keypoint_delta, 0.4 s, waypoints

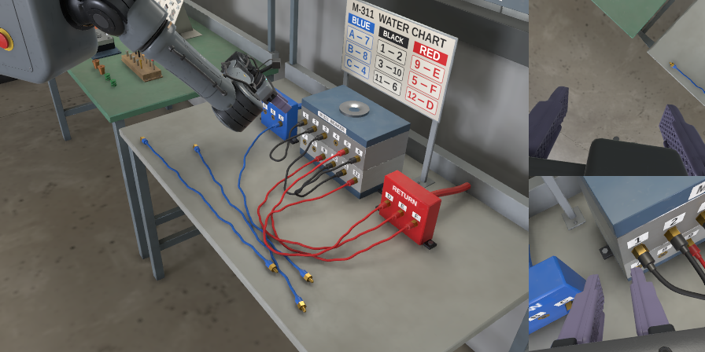R 55 803 1460, 68 72 18, 24 1 -97, 29. L -655 331 1771, 0 100 0, 90 0 -44, 94. Base. Camera 1771, -1 59 80, 100 1 0

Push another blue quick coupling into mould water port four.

R534483378524500468488499420 L500500500 B500500500
